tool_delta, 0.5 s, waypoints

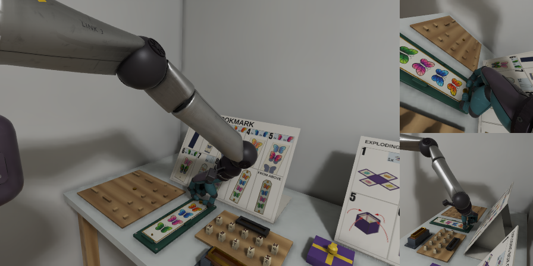R 21 412 645, -5 100 4, -76 -6 64, 7, tips 17 31 106, 18 63 108, 7 43 74, -10 41 65, -22 38 59. Base. Camera 423, 1 26 96, 100 -4 0

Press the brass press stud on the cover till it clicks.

R502537487468500500501t500500500i500500500m500500500r500499500l501500499 B500500500
